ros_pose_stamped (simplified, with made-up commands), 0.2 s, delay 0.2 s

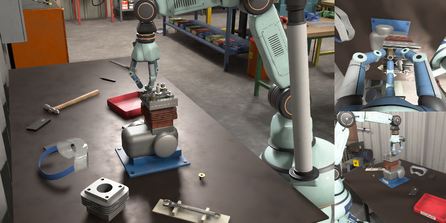R 420 199 266, 0 0 -100, -96 -27 0, 25, tips 0 -20 146, 18 10 146, -18 10 147. Base. Camera -63 1305 711, 32 -85 -41, -94 -35 0
pose: {position: {x: 0.4204, y: 0.1986, z: 0.2661}, orientation: {x: -0.797, y: 0.604, z: -0.001, w: 0.001}}
gripper: {position: 0.0250}
thumb: {thumb_x: 0.0000, thumb_y: -0.0205, thumb_z: 0.1462}
index: {index_x: 0.0177, index_y: 0.0104, index_z: 0.1461}
middle: {middle_x: -0.0178, middle_y: 0.0103, middle_z: 0.1468}
base: {forward: 0.0000, left: 0.0000, turn_left: 0.000}

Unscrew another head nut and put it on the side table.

pose: {position: {x: 0.4202, y: 0.1984, z: 0.2731}, orientation: {x: -0.468, y: 0.884, z: -0.001, w: 0.000}}
gripper: {position: 0.0254}
thumb: {thumb_x: 0.0000, thumb_y: -0.0214, thumb_z: 0.1464}
index: {index_x: 0.0179, index_y: 0.0103, index_z: 0.1460}
middle: {middle_x: -0.0180, middle_y: 0.0109, middle_z: 0.1460}
base: {forward: -0.0002, left: 0.0001, turn_left: 0.000}
